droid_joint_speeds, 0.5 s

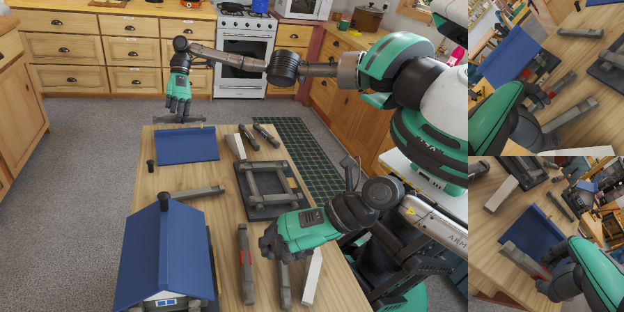R joints 74 53 -25 38 86 -99 -106, 572 -525 801, 17 -3 -98, 18 98 0, 14, tips 15 30 124, 24 59 126, 6 59 126, -9 40 61, -21 40 55. L joints 90 44 -81 117 52 -67 49, 522 38 806, 0 -1 -100, -89 46 0, 49, tips 15 -15 124, 24 -79 125, 6 -78 125, -10 -40 66, -21 -39 60. Torso joints 140. Base. Camera 798 275 1280, -39 -70 -60, -90 42 10

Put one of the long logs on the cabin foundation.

[-0.13, 0.24, -0.05, 0.82, 0.46, -0.33, 0.23, 1.00, 0.000, 0.000, 0.000, 0.000, 0.000, 0.000, 0.000, 0.000, 0.000, -0.001, 0.002, -0.008, -0.002, 0.002, -0.006, 0.00, 0.00, 0.00, 0.00, 0.00, 0.00, 0.00, 0.49, 0.000, 0.000, 0.000, 0.000, 0.000, 0.000, 0.000, 0.000, 0.000, 0.000, 0.000, 0.000, 0.000, 0.000, 0.000, 0.000, 0.000, 0.000, 0.000]
